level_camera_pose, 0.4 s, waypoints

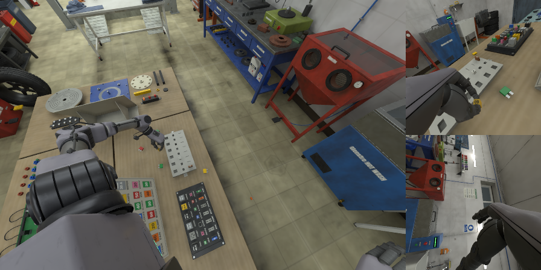R 507 494 -138, 95 30 -3, 19 -52 84, 96, tips 15 -12 123, 26 105 124, 5 106 125, -16 106 122, -40 102 103. L -298 847 368, -11 95 -29, -99 -8 12, 1, tips 15 -35 124, 21 -57 125, 5 -45 63, -12 -43 56, -28 -40 51. Base. Camera 1763, 0 87 49, 100 0 0
R627624216595530497519448584096t500500500i500500500m500500500r500500500l500500500 L426712342489595471401492512001t500500500i500500500m500500500r500500500l500500500 B500500500

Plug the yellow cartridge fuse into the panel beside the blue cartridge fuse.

R627623215595530497519448584096 L426712342489595471401492512000t502490497i499510496r500501501l500501500 B495438529
